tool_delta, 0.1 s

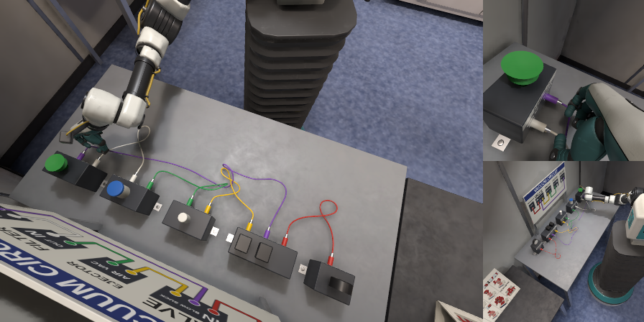R -460 645 278, -8 94 -32, -93 5 36, 16, tips 17 25 107, 17 69 108, 7 43 74, -10 41 64, -21 39 58. Base. Camera 718, 0 94 35, 100 0 0

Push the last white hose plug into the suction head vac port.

R466498454494499498499t500500500i500500500m500500500r500499502l500500501 B500500500
